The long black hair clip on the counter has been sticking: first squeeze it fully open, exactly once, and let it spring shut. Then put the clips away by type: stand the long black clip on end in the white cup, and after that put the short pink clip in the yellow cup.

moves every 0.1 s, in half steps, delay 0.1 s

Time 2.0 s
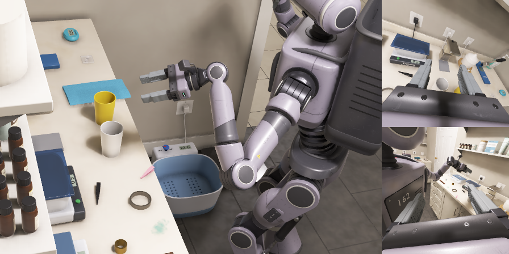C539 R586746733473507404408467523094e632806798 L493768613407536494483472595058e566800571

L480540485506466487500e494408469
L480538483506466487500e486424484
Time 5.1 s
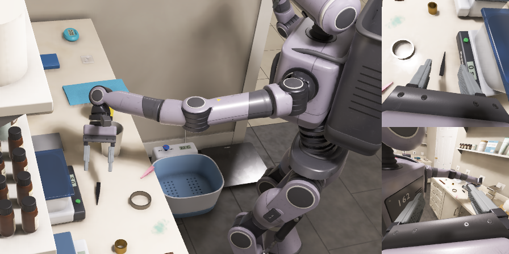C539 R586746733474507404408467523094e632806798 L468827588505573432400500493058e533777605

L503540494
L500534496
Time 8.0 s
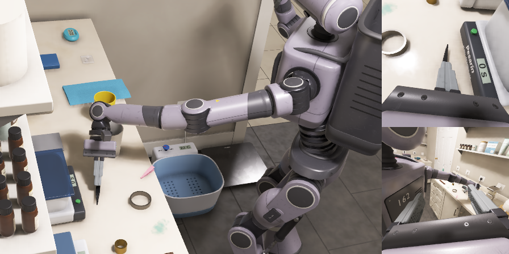C539 R587746734473506404409466523094e632806798 L468839587504571429400499493000e533784609

L505470513
L503470508
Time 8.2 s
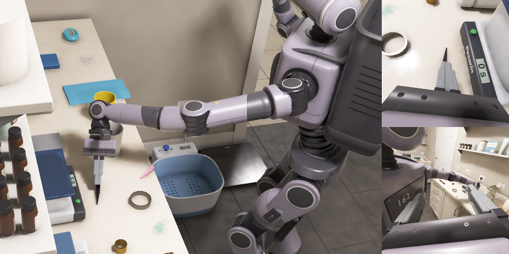C539 R586746733474507404408467523094e632806798 L468838587504572431400500494003e534782606

hold
L500500500
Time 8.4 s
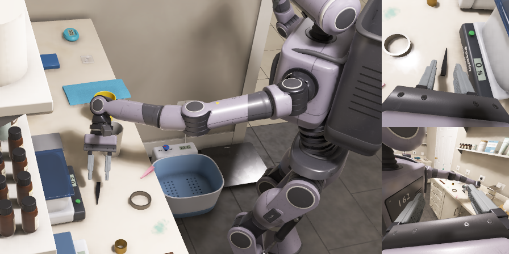C539 R586746733474507404408467523094e632806798 L468834588504573432400500494038e534780605

hold
hold
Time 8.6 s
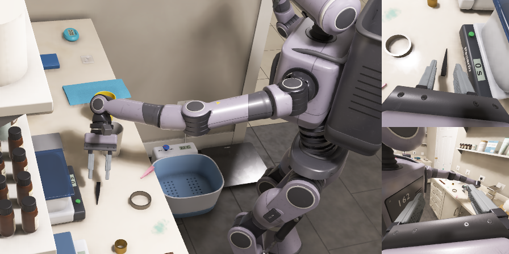C539 R586746733474507404408467523094e632806798 L468834588504573432400500494038e534780604

hold
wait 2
L500516498500500500492
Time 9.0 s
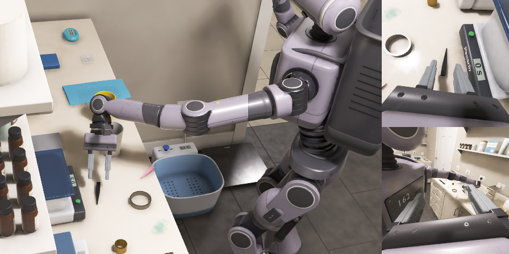C539 R586746733474507404408467523094e632806798 L468834588504573432400500494038e534780605

L501532494
L499536494
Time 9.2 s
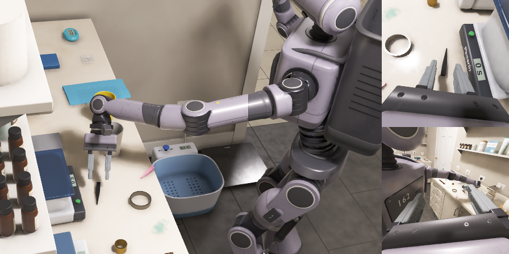C539 R586746733474507404408467523094e632806798 L468834588504573432400500494038e534781605

L498526496500502500500
L500514500
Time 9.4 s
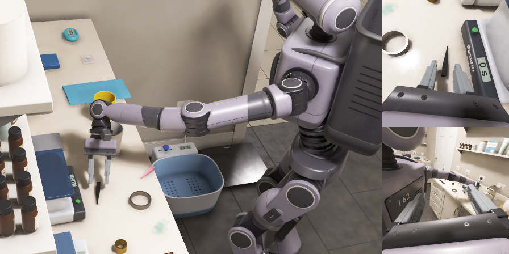C539 R586746733474507404408467523094e632806798 L468839587504573432400500494030e534782606

L500506500
hold
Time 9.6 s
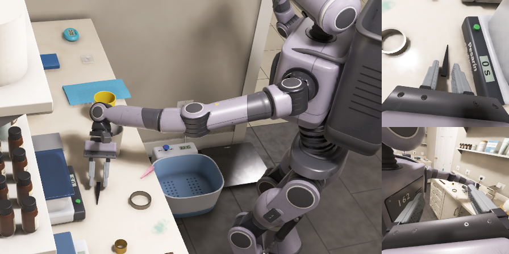C539 R586746733474507404408467523094e632806798 L468840587504573432400500495030e534783606

hold
hold
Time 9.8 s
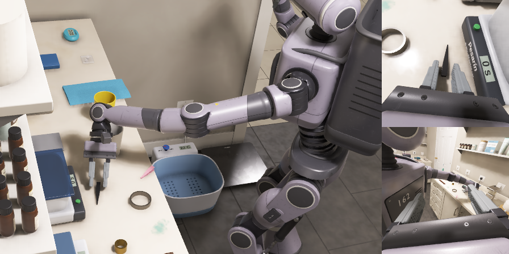C539 R586746733474507404408467523094e632806798 L468841587504573432400500495030e534783606

L500500502500500500478
hold
L500502500
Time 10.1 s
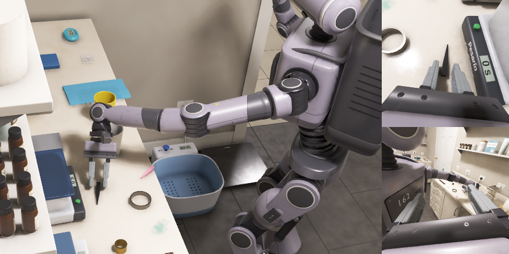C539 R586746733474507404408467523094e632806798 L468841587504573432400500495030e534783606

hold
hold
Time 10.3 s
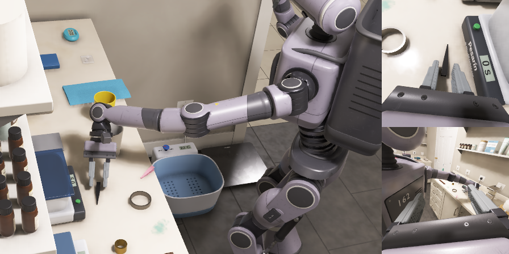C539 R586746733474507404408467523094e632806798 L468841587504573432400500495030e534783606

hold
hold
L500500500500500500496
L500500500500500500504
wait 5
L500480500
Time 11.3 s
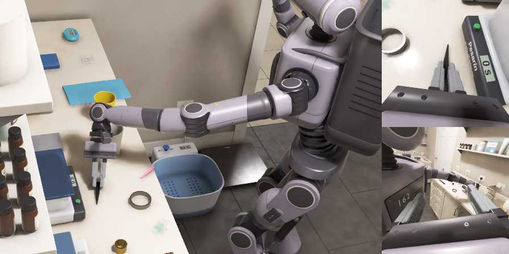C539 R586746733474507404408467523094e632806798 L468841587504573432400500495011e534783606

L502456502
L503432510506500499500
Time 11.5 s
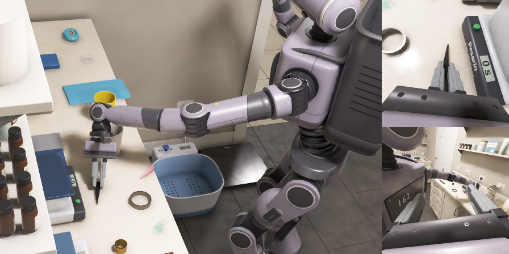C539 R586746733474507404408467523094e632806798 L468840587504573432400500495011e534783606

L506420521512502499500
L508412535524506499500
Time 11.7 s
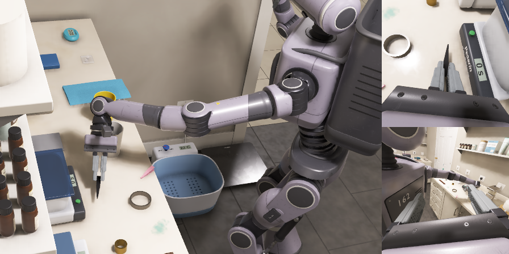C539 R586746733474507404408467523094e632806798 L468833588504574433400500495011e534780603

L511414546535510496500
L509420556539510495500
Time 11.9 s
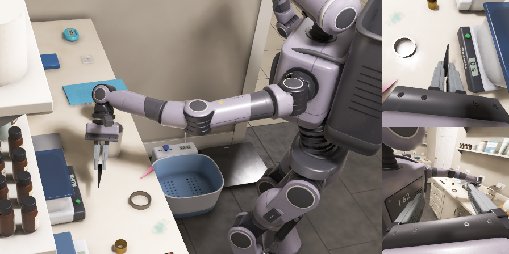C539 R586746733474507404408467523094e632806798 L469824592502579439400501497011e535775599

L510430564539510497500
L510440570539510497500
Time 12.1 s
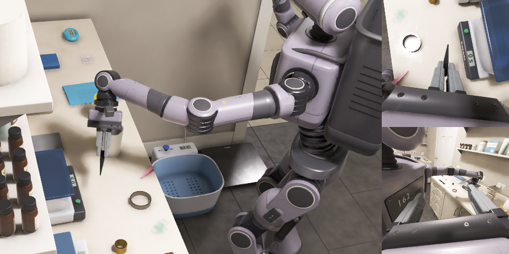C539 R586746733474507404408467523094e632806798 L470815597501587451400502501011e536771597

L510448570537510496500
L509458572539510497500
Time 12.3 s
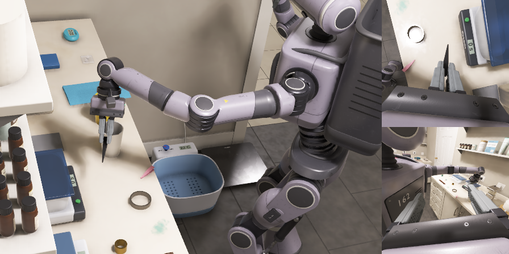C539 R586746733474507404408467523094e632806798 L471808605500593463400503505011e536769596

L509466574539510497500
L509472574539510497500
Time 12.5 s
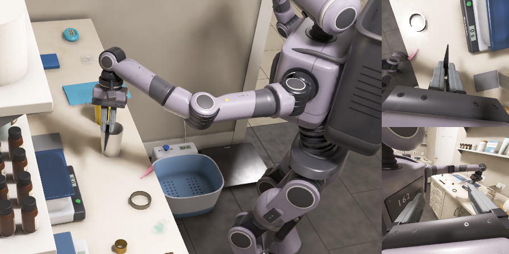C539 R586746733474507404408467523094e632806798 L472804610501596473400503508011e536767597

L509478574539510497500
L508486567534510498500
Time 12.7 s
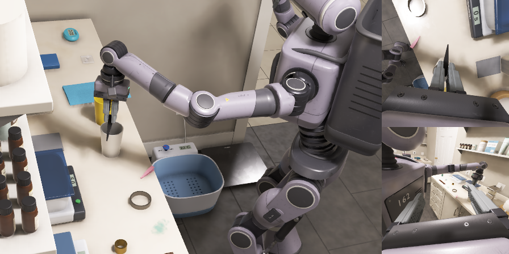C539 R586746733474507404408467523094e632806798 L473800620501600490401502513011e535766598

L507496561531510498500
L505506555523506497500
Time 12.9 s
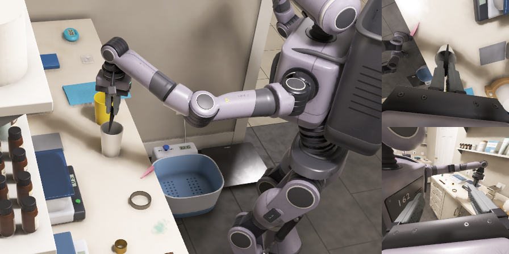C539 R586746733474507404408467523094e632806798 L474798627502600503401501517011e535767598

L505514545514502498500
L503512527
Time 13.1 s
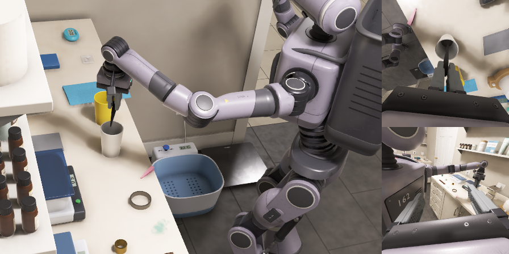C539 R586746733474507404408467523094e632806798 L474799632503599511402501519011e535768599

L501506510
hold
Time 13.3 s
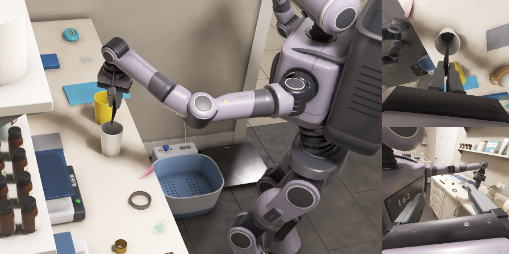C539 R586746733474507404408467523094e632806798 L475800636503599515402500520011e535769599

hold
L498516496506502499500
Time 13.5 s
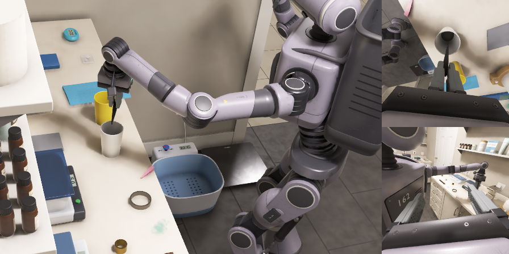C539 R586746733474507404408467523094e632806798 L475800637503599515402500520011e535769600

L499534494514502498500
L499548492521500496500
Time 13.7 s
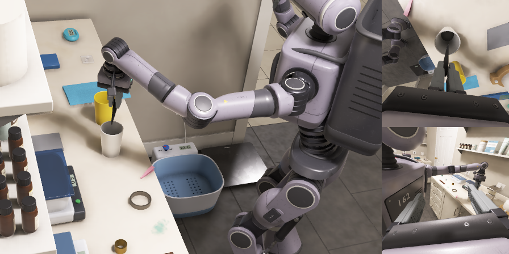C539 R586746733474507404408467523094e632806798 L474801637503599515402500520011e535770599

L497548490523500497500
L497546490523500497500
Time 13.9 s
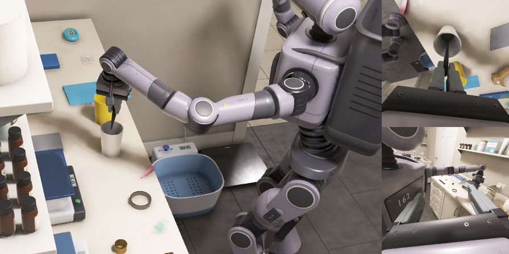C539 R586746733474507404408467523094e632806798 L474806636505597523402500520011e536772597

L497544490521500496500
L499542492517500496500
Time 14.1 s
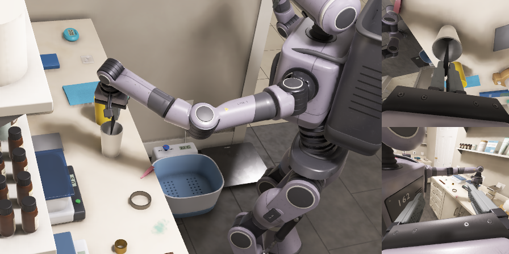C539 R586746733473507404408467523094e632806798 L474811635506595532402500520011e537775594

L499540494515500496500
L498538496
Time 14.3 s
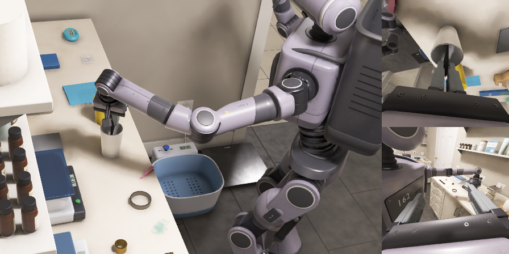C539 R586746733473507404408467523094e632806798 L474816634508592538402500520011e538778593

L498536498504500500500
L500534500
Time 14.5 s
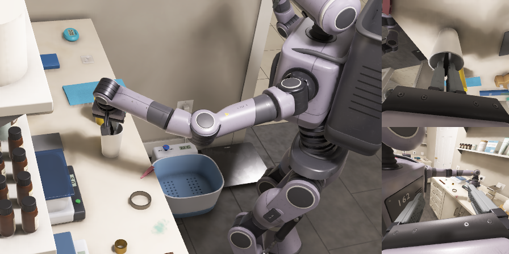C539 R586746733474507404408467523094e632806798 L474820633508591541402500520011e538779593

L500528500
L500520500
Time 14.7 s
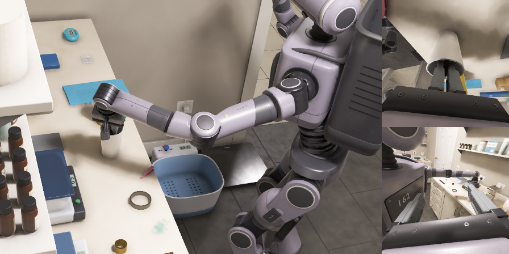C539 R586746733474507404408467523094e632806798 L474824633508591542402499520011e539781592

L500516502
hold
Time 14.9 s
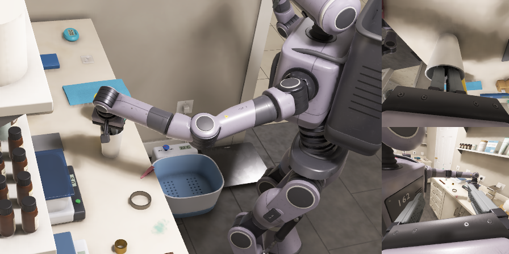C539 R586746733474507404408467523094e632806798 L474825633508591542402499520011e539782592

hold
hold
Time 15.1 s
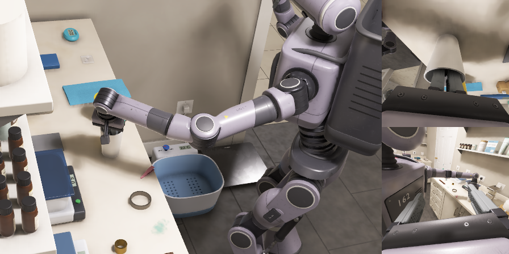C539 R586746733474507404408467523094e632806798 L474827633508591542402499520011e539782593

L500500500500500500510
L500500500500500500504
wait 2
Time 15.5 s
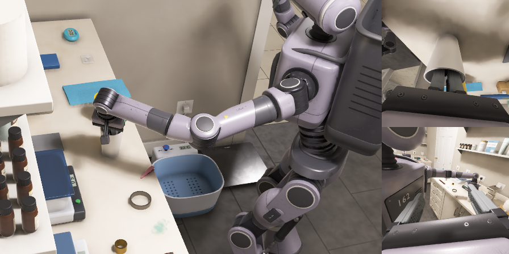C539 R586746733474507404408467523094e632806798 L474827633508591542402499520011e539782593

hold
hold
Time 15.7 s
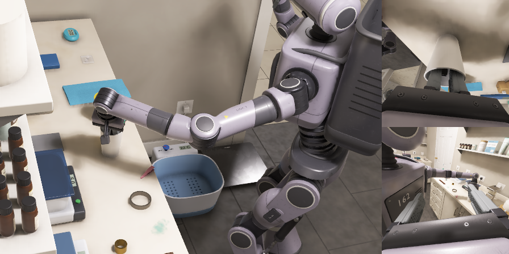C539 R586746733474507404408467523094e632806798 L474827633508591542402499520020e539782593

hold
hold
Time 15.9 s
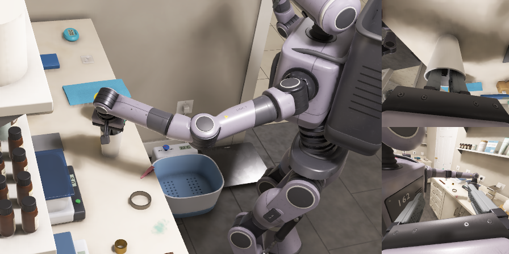C539 R586746733474507404408467523094e632806798 L474827633508591542402499520021e539782593

L500500500500500500492
hold
